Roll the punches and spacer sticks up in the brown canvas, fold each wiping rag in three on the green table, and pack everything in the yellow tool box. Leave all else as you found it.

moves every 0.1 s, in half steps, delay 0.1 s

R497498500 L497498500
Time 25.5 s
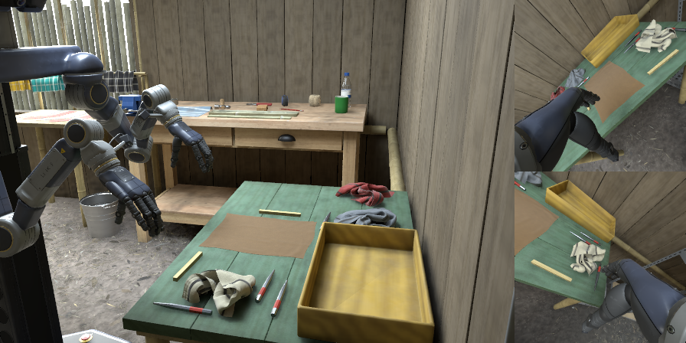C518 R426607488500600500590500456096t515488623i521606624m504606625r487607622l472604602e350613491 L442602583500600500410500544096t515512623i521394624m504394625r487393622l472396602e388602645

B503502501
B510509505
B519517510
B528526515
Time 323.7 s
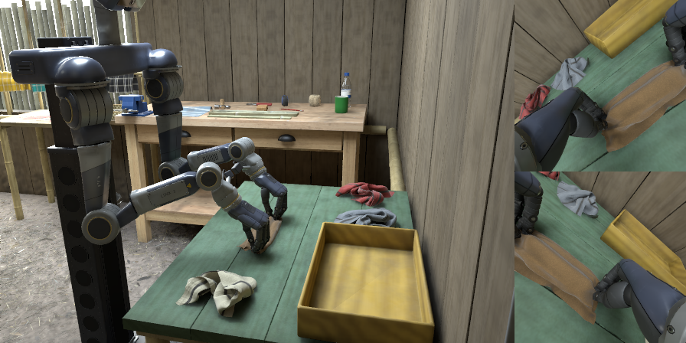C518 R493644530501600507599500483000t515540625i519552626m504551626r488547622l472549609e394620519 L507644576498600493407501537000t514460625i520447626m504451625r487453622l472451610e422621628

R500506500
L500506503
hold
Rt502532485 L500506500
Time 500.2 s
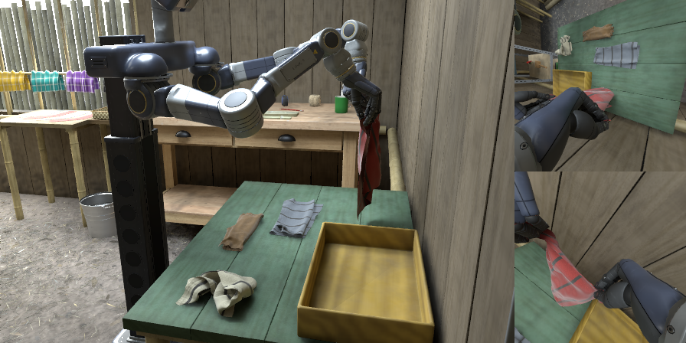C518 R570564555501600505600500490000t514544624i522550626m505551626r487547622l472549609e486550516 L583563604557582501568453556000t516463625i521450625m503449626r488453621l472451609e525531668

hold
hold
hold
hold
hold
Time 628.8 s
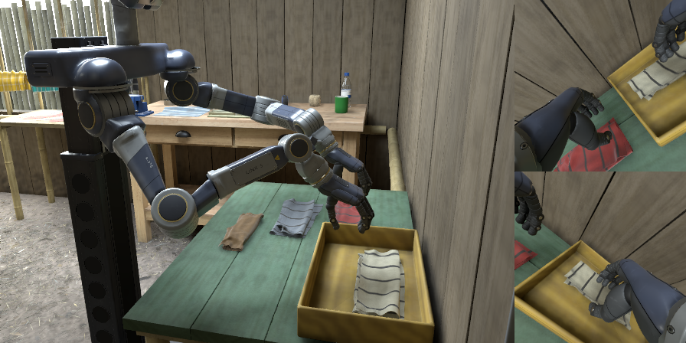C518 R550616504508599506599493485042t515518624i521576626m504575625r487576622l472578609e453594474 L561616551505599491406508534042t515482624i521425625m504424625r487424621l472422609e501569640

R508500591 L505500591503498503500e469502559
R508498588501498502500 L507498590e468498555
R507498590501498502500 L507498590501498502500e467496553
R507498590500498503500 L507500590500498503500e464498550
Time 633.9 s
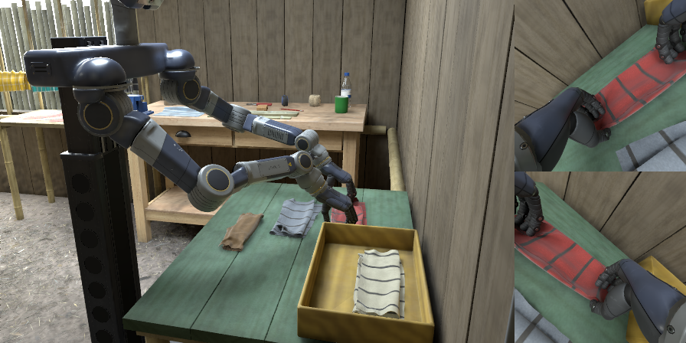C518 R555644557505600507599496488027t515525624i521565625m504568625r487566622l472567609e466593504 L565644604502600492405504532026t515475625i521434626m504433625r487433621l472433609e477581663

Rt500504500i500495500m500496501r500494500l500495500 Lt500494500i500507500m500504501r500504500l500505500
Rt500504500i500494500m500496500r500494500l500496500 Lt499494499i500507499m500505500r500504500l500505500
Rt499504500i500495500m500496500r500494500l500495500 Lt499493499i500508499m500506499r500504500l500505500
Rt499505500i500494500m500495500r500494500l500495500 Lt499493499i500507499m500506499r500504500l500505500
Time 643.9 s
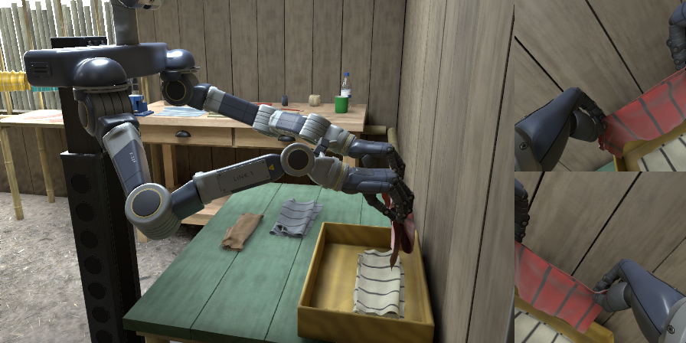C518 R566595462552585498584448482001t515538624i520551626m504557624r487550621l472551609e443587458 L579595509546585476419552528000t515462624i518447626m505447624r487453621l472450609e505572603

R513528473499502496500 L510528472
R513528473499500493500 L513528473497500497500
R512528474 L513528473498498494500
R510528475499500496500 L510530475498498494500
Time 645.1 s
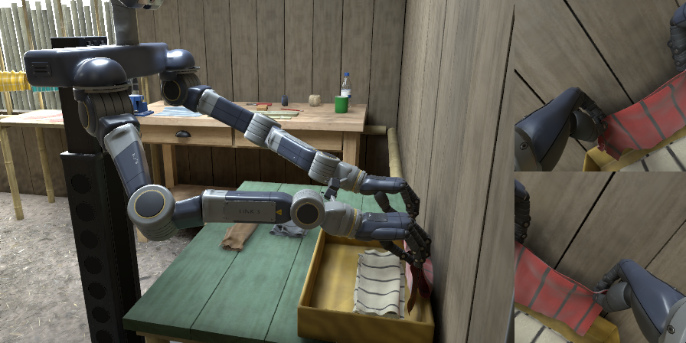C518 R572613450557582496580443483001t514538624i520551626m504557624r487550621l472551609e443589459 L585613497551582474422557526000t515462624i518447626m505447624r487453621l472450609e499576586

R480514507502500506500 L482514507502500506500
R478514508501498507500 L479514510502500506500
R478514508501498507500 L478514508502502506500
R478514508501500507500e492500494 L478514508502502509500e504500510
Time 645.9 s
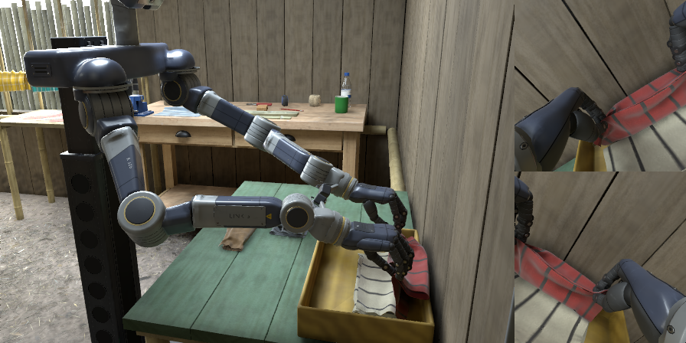C518 R563621453548588498586453482001t515538624i520551626m504557624r487550621l472551609e437591458 L577621499543587477417548529000t515462624i518447626m505447624r487453621l472450609e499580590

hold
R497498503
hold
L497498503
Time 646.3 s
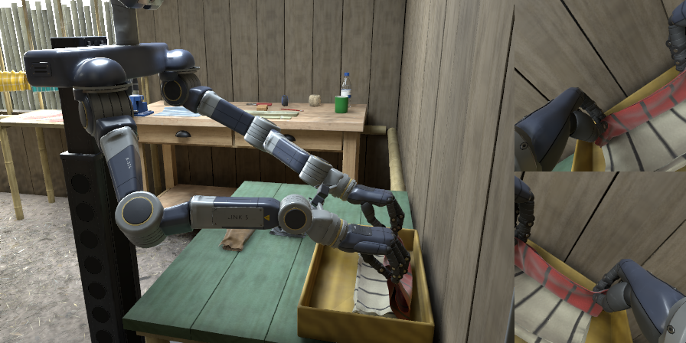C518 R562622453547589499587454482001t515538624i520551626m504557624r487550621l472551609e437591458 L576622499541588477417546530000t515462624i518447626m505447624r487453621l472450609e499580590

hold
R500496506
hold
R500498506
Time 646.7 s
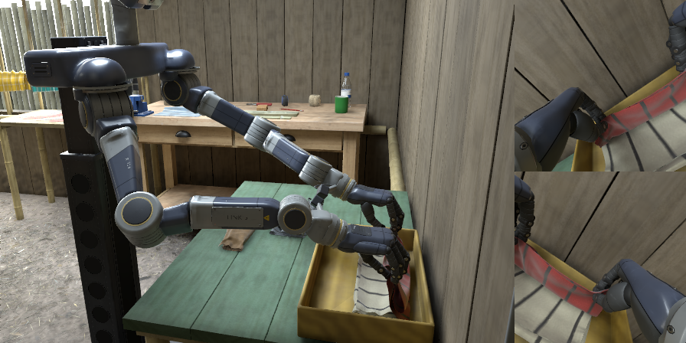C518 R562622453547589499587454482001t515538624i520551626m504557624r487550621l472551609e437592458 L576622499541588477417546530000t515462624i518447626m505447624r487453621l472450609e499580591

hold
hold
hold
R490506504501500504500 L491506505501500504500
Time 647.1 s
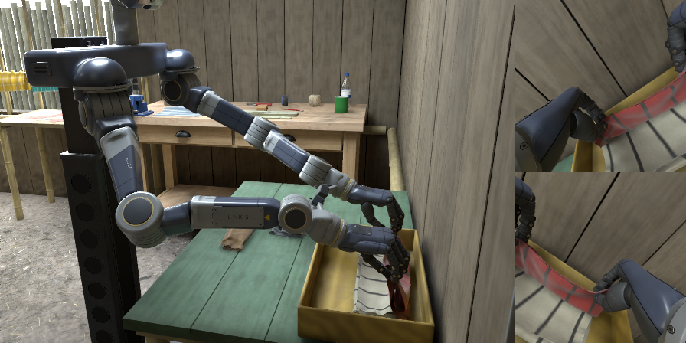C518 R562622454547589499587454482001t515538624i520551626m504557624r487550621l472551609e437592458 L576622499541588477417546530000t515462624i518447626m505447624r487453621l472450609e499580591

R482512507501500507500 L484514506501500507500
R481516509501500510500 L480516507502500509500
R481516509501500510500t503524490 L480516507505500509500
R481516506501500510500 L481516509505500509500
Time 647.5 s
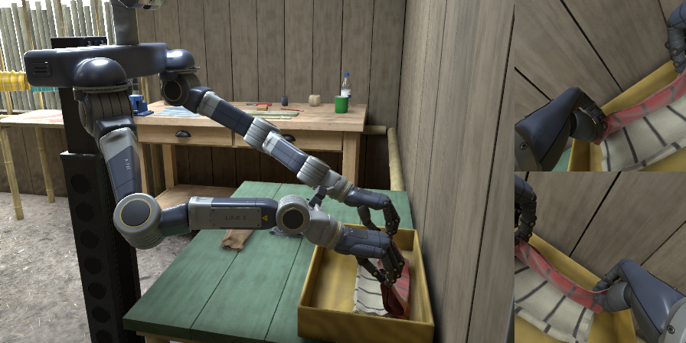C518 R559626455541591500590460482001t515538624i520551626m504557624r487550621l472551609e436592458 L572626500536591479414541531000t515462624i518447626m505447624r487453621l472450609e499581591

R481516506502500509500 L482516507502500509500
R482514507501498507500r500499500 L482514507502500509500
R482514507501498507500 L482514507502500509500
R482514507501500510500 L484512506504502507500i501516494
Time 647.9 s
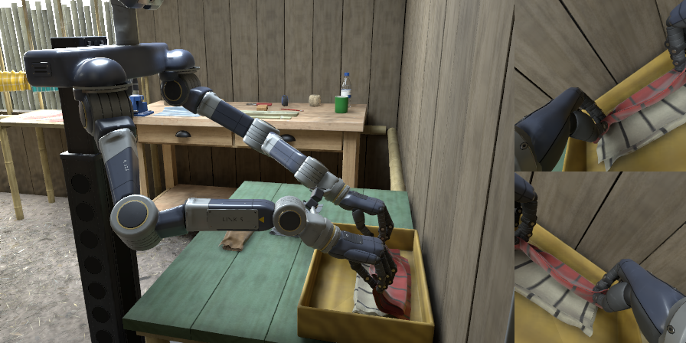C518 R555629456536593501592465482001t515538624i520551626m504557624r487549622l472551609e435593458 L569629501530593481412535532000t515462624i518447626m505447624r487453621l472450609e499582592

R482514507501500510500 L484512506504502507500
R484512506501500507500 L482514507504500507500l500501500
R484512506501500507500 L482514507502500509500t503478492
R484514506501498507500 L484514506502500509500m500503499
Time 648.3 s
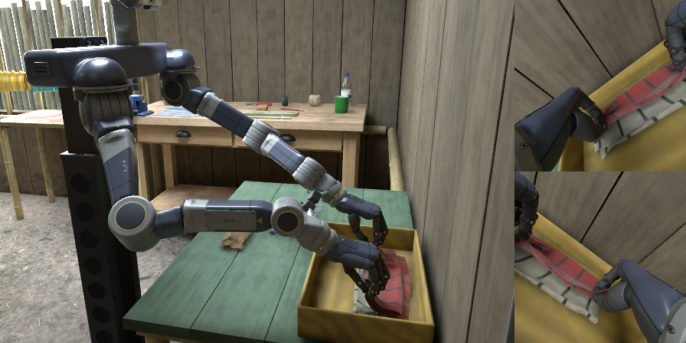C518 R552633457530595502594471482001t515538624i520551626m504557624r487549622l472551609e433594458 L565633502525595484410529533000t514462624i517447626m505448624r487453621l472451609e498583593

R484514506501498507500 L484512506502500506500
R486512505501500507500 L486512505502502506500t503478491i502517493m500504498
R488510505501500507500 L488510505502502506500i502518493m500505498
R491508505 L491508505502500506500
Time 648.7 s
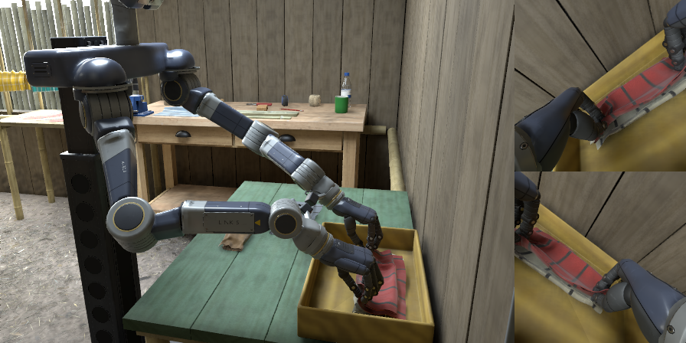C518 R548636457524597503596477482001t515538624i520551626m504557624r487549622l472551609e432594458 L562636503519597485409523535000t514461624i516446626m504448624r487453621l472451609e498584593

R493504504501500504500 L493506504501500504500t504478491
R495502504
R497500503 L497498503
hold
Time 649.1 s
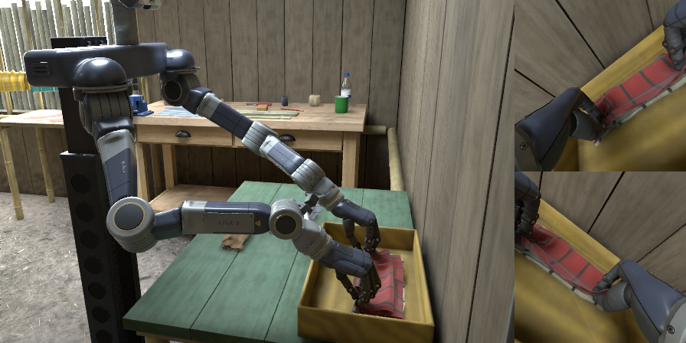C518 R547637458522598504596479482001t515538624i520551626m504557624r487549622l472551609e433594458 L561637503517597486409521535000t514461624i516446626m504448624r487453621l472451609e498584593

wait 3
L498498504
L500500506
hold
L498498504
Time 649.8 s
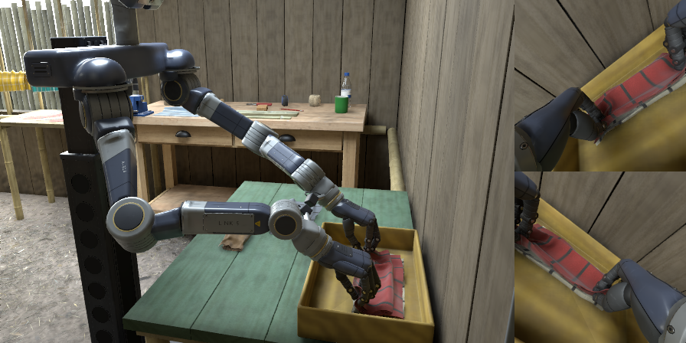C518 R547637458522598504596479482001t515538624i520551626m504557624r487549622l472551609e432594458 L561637504517597486409521535000t514461624i516446626m504448624r487453621l472451609e497584593

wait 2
Rr500501500l500501500 Ll500499500
Rt502514494i500494497m500503500r500507501l499507501 Lt503488495i504509497m500497500r499492502l498493501
Rt501494499i501513501m500512501r499517501l498518502 Lt502508499i504492500m500484501r499480502l498482502
Rt500481500i501522500m500514501r499524500l500524500 Lt501521501i503480500m500480501r498472500l499475501
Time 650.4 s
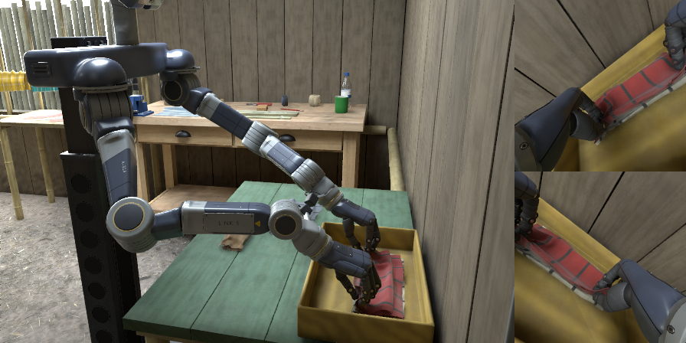C518 R547637458522598504596479482002t515539624i521552626m504559624r487553622l472555610e432594458 L561637504517597486409521535000t515461624i519446626m504446624r487449622l471447610e498584593

Rt500476501i500521500m500515501r501517499 Lt500525501i501475499r501480500l502477499
Rt500483501i500516499l501508499 Lt499518501i501481499m500487500r502492499
Rt500493500i500507499r501506500l501505499 Lt500507500i500492499r502494499l502493499
Rt500499500 Lt500501500
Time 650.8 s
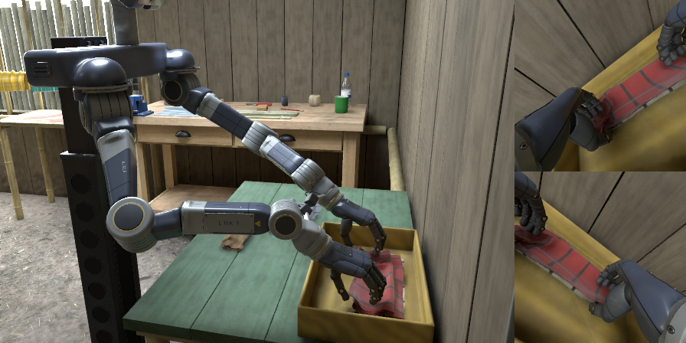C518 R547637458522598504596479482043t515517624i521575626m504576625r488573621l472575610e432594458 L561637504517597486409521535046t515484625i521422625m504425625r487426622l472422610e498584593

hold
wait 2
R497498503 L497498503
L495498504
R495496504 L495498504
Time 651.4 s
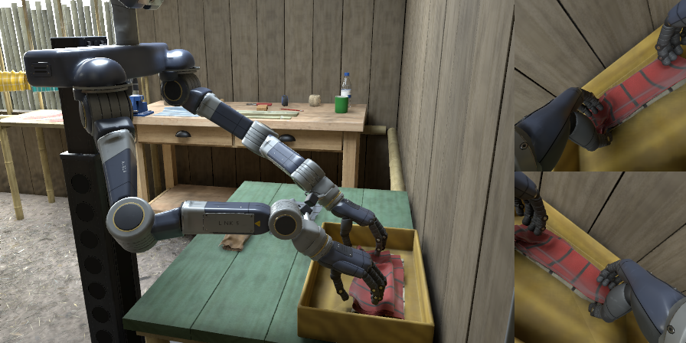C518 R547637458522598504596479482044t515517624i521577625m504576625r487577622l472578609e432594458 L561637504517597486409521535047t515484625i521422625m504422625r488421622l473420610e498584593

R494496505 L495498504
L494498502
R494498502 L493498504
R493496504 L493498504501500502500
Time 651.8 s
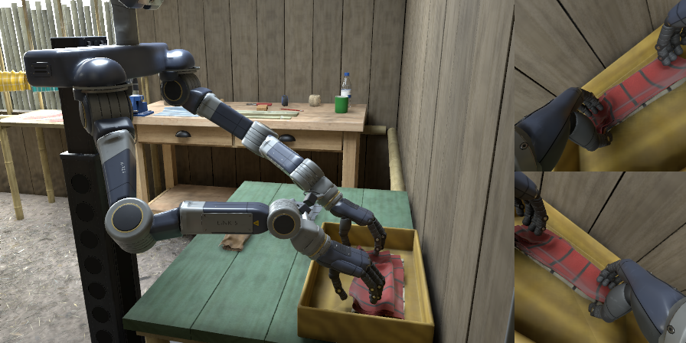C518 R547637458522598504596479482044t515517624i521577625m504576625r487577622l472578609e432595458 L560637504517597486409521535047t515484625i521422625m504422625r488421622l473420610e497585594

R491496505498500501500 L491496505
R490496504500500503500 L491494505500500503500e505492503
R490496504 L491496505500500503500
R491494505500500503500 L491494505500500503500
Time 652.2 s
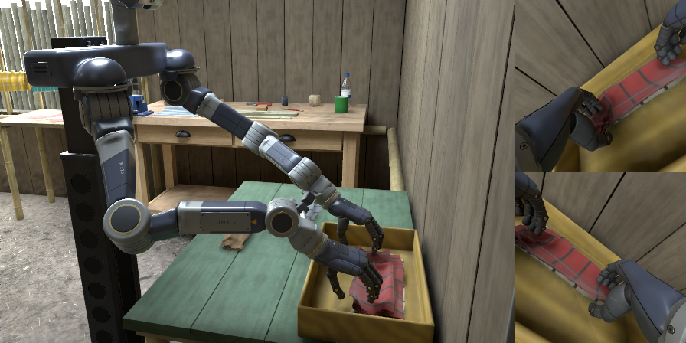C518 R545637458521598504596480482044t515517624i521577625m504576625r487577622l472578609e431595458 L559637504516598486408520535047t515484625i521422625m504422625r488421622l473420610e498584595

R490492506501500504500 L488492505501500504500
R488486505501498504500 L488486505
R490480504501498504500 L490480504503500503500
R491472505500500506500e504484486 L490472506501500504500
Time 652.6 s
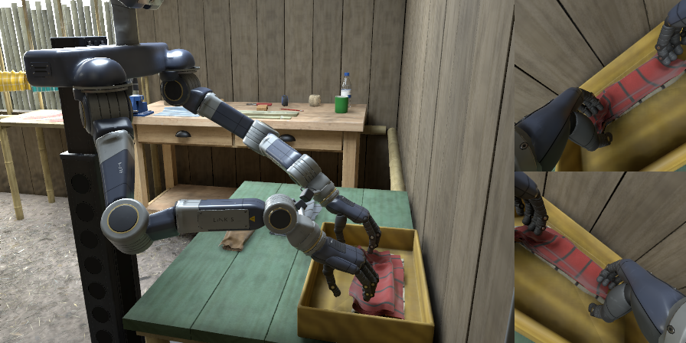C518 R543635459518598505597483483044t515517624i521577625m504576625r487577622l472578609e430594457 L557635505513598487408517535047t515484625i521422625m504422625r488421622l473420610e499584596

R491464508e507482486 L491464511501502504500
R492454518501500504500e511480488 L493456519501500504500
R494446527501500504500 L495446528501500504500
R497440537501500504500 L497442537501500504500
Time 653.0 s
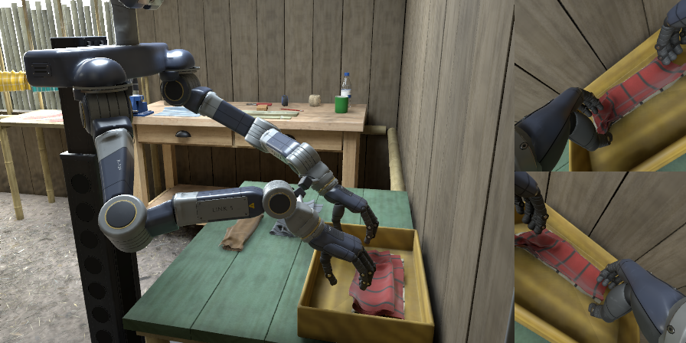C518 R541628461515599505597486482044t515517624i521577625m504576625r487577622l472578609e430591454 L555628507511599488408514535047t515484625i521422625m504422625r488421622l473420610e500582598

R497440542501500504500 L496442544501502504500
R492454555 L490456556503502503500
R487470561500500503500 L486470563503500503500e503498553
R490484543 L487486543
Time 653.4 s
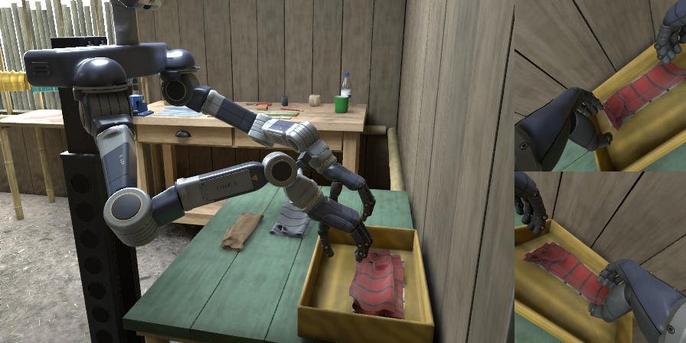C518 R541617470512599506598489482044t515517624i521577625m504576625r487577622l472578609e434588453 L554617516508599489407511536047t515484625i521422625m504422625r488421622l473420610e502580607

R496494517
hold
hold
hold
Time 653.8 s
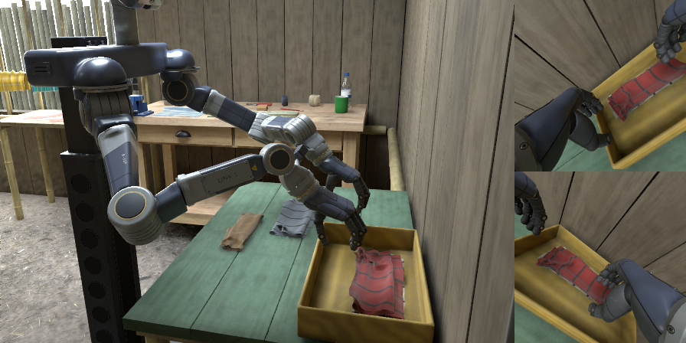C518 R539615475511599505598490482044t515517624i521577625m504576625r487577622l472578609e435588454 L553615522507599490407510536047t515484625i521422625m504422625r488421622l473420610e502580611

R497498503
R491498524 L491498524
R482498558500500503500e508502506 L482498558
R474498586e515506511 L474498586500500503500
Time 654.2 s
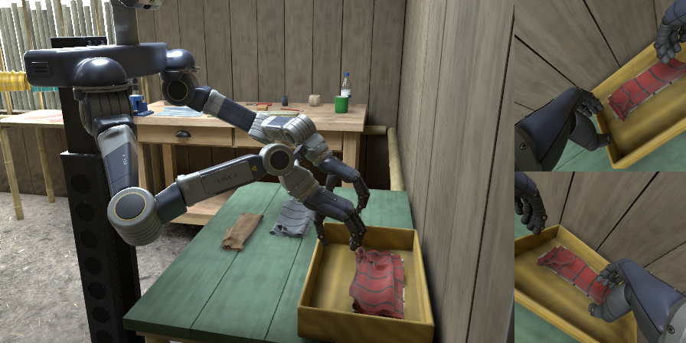C518 R539615476511599506598490482044t515517624i521577625m504576625r487577622l472578609e435588454 L552615523507599490407510536047t515484625i521422625m504422625r488421622l473420610e502581613

R472498593e517510517 L471500594
R472500593500500503500 L470502593501502504500
R473500590 L471500592
R473502590 L473500590e458516574
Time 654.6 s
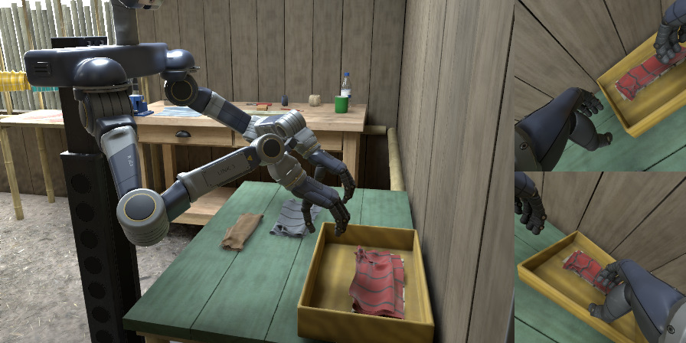C518 R533615495510599505598492482044t515517624i521577625m504576625r487577622l472578609e438590457 L547615542505599490407509536047t515484625i521422625m504422625r488421622l473420610e496587630

R473502590500500503500 L471502589503502503500e455512571
R473500590 L471502589e449512566
R473500590501500502500 L473500590e442512564
R471500592501500502500 L470500590500500503500e436512561
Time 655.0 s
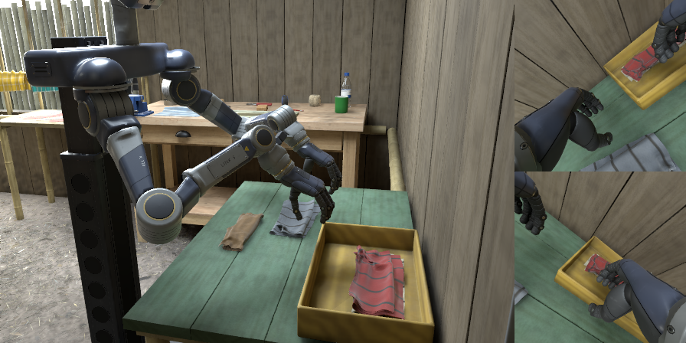C518 R528615515508600505598493482044t515517624i521577625m504576625r487577622l472578609e445592464 L541615562504600491408507537047t515484625i521422625m504422625r488421622l473420610e485591646

R471500589500500503500 L470500590501500504500e435508557
R471500589500500503500 L471500589e431504552
R474500589 L471500589503500503500
R474502586501500502500e540494552 L471502586
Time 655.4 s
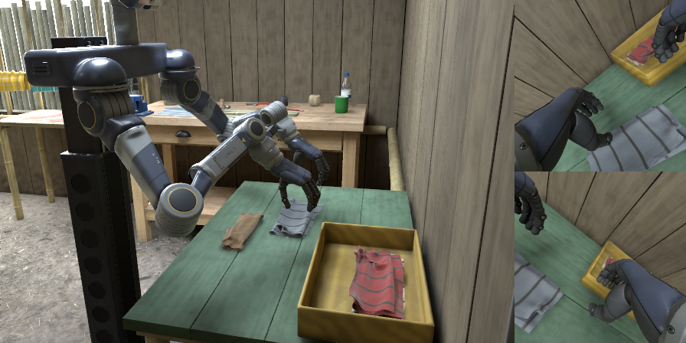C518 R522616535507600506598495482044t515517624i521577625m504576625r487577622l472578609e454593473 L535616581502600491407506537047t515484625i521422625m504422625r488421622l473420610e470593659

R472508580503500503500e535496552 L473508582501502502500
R474518568e524502546 L474518571501502502500
R477532552 L475532554
R477544541500500500500 L476542539
